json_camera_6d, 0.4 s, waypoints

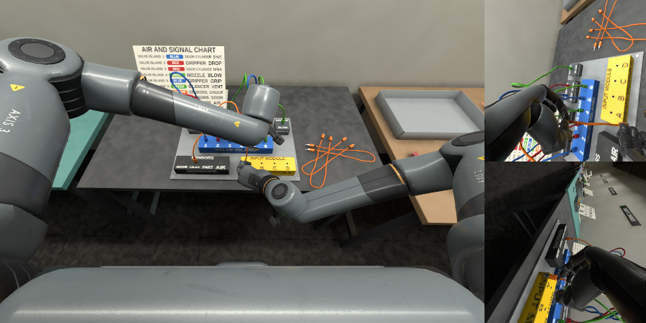R 36 44 670, 17 -17 97, -95 -28 11, 24, tips 17 27 124, 25 67 125, 6 67 125, -14 68 121. L 16 -100 632, -46 40 79, -50 61 -61, 0, tips 18 -38 108, 24 -52 109, 6 -45 63, -14 -43 56. Base. Head 0 57. Camera 713, 0 -54 -84
{"right": {"position": [0.036, 0.044, 0.670], "rotation": [-0.248, 0.946, 0.209, -0.955, -0.275, 0.114], "gripper": 0.024, "thumb": [0.017, 0.027, 0.124], "index": [0.025, 0.067, 0.125], "middle": [0.006, 0.067, 0.125], "ring": [-0.014, 0.068, 0.121]}, "left": {"position": [0.016, -0.100, 0.632], "rotation": [0.730, 0.679, 0.081, -0.505, 0.615, -0.606], "gripper": 0.000, "thumb": [0.018, -0.038, 0.108], "index": [0.024, -0.052, 0.109], "middle": [0.006, -0.045, 0.063], "ring": [-0.014, -0.043, 0.056]}, "base": [0.000, 0.000, 0.000], "head": [-0.001, 0.999]}

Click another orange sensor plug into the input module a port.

{"right": {"position": [0.036, 0.044, 0.670], "rotation": [-0.248, 0.946, 0.209, -0.955, -0.275, 0.114], "gripper": 0.024, "thumb": [0.017, 0.027, 0.124], "index": [0.025, 0.068, 0.125], "middle": [0.006, 0.067, 0.125], "ring": [-0.015, 0.068, 0.121]}, "left": {"position": [0.016, -0.100, 0.632], "rotation": [0.730, 0.679, 0.081, -0.505, 0.615, -0.606], "gripper": 0.001, "thumb": [0.018, -0.044, 0.105], "index": [0.024, -0.047, 0.106], "middle": [0.006, -0.045, 0.063], "ring": [-0.013, -0.043, 0.056]}, "base": [0.000, 0.000, 0.000], "head": [0.000, 0.999]}
